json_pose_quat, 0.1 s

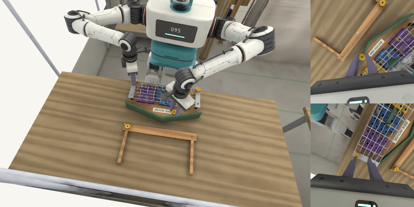R 348 -170 141, -1 1 -100, 91 41 0, 40. L 486 86 149, 1 0 -100, -60 -80 0, 26. Base. Camera 882 58 878, -49 -9 -87, -24 97 4
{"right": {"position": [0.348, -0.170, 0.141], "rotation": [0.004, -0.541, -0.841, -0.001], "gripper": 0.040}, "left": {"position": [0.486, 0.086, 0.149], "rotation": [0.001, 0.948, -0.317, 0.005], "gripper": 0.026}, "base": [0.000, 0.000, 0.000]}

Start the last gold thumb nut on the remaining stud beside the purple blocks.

{"right": {"position": [0.378, -0.166, 0.141], "rotation": [0.003, -0.384, -0.923, 0.000], "gripper": 0.045}, "left": {"position": [0.465, 0.109, 0.149], "rotation": [0.000, 0.992, -0.130, -0.001], "gripper": 0.000}}
